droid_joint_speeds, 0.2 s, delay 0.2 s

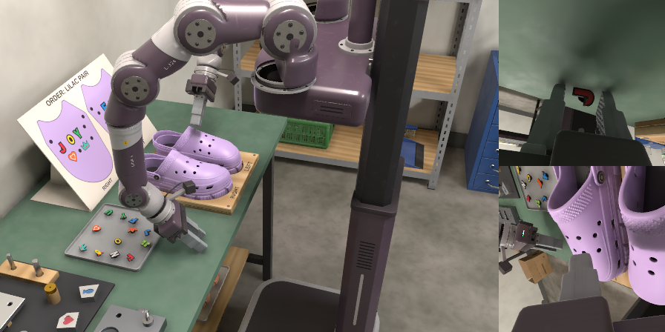R joints -1 52 45 84 -90 -45 88, 366 -27 171, -2 71 -70, 4 -70 -71, 0. L joints 25 86 30 62 4 39 0, 245 263 18, -52 -29 -80, 48 -88 1, 34. Torso joints 932. Base. Camera -174 1099 903, 26 -77 -58, -95 -31 -1

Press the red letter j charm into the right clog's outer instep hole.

[0.00, 0.00, 0.00, 0.00, 0.00, 0.00, 0.00, 1.00, -0.02, 0.00, 0.02, 0.01, -0.01, -0.03, 0.03, 0.64, 0.000, 0.000, 0.000, 0.00]
